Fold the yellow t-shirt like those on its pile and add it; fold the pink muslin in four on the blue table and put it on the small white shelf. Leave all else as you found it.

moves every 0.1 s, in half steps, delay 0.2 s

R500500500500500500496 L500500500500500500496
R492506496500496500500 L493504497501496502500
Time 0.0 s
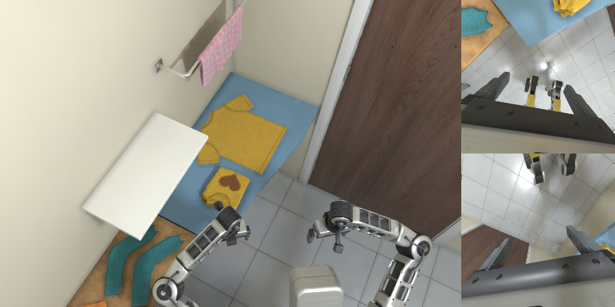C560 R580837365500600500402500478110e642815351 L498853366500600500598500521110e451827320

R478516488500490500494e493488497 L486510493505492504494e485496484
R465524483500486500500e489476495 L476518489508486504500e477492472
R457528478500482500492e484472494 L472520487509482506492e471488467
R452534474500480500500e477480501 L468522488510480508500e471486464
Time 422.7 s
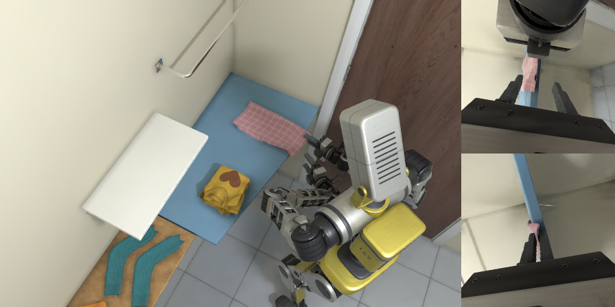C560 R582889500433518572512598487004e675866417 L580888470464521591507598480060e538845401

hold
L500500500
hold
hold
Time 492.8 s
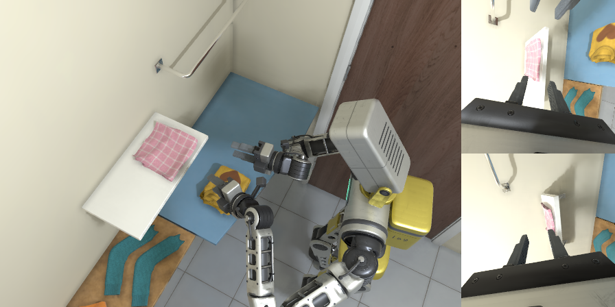C560 R501780418409514540513599495040e560825444 L485777387441544568528590467040e523786286

hold
hold
hold
hold
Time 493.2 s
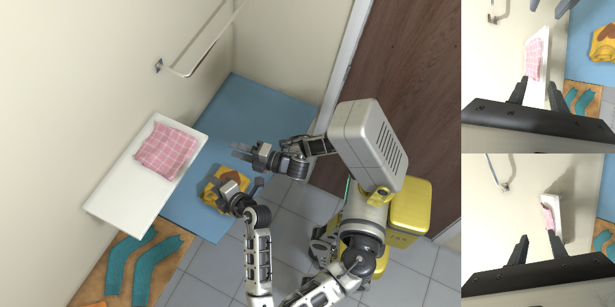C560 R500780418409514540513599495040e559825444 L484778388442544568529590466040e522786286

hold
hold
hold
hold
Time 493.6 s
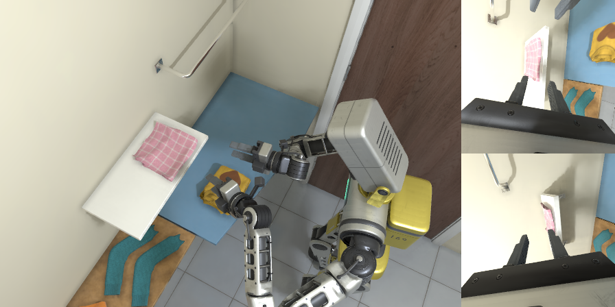C560 R500780418409514540513599495040e559825444 L484778388442544568529590466040e522786286

hold
hold
hold
hold
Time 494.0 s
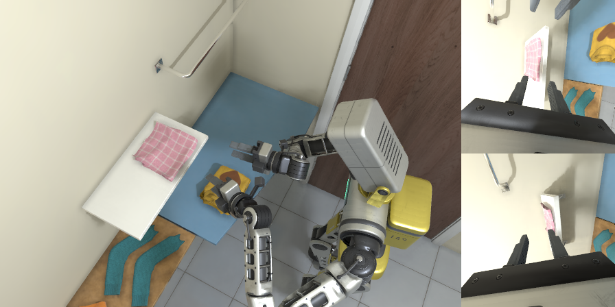C560 R500780418409514540513599495040e559825444 L484778388442544568529590466040e523786286

done
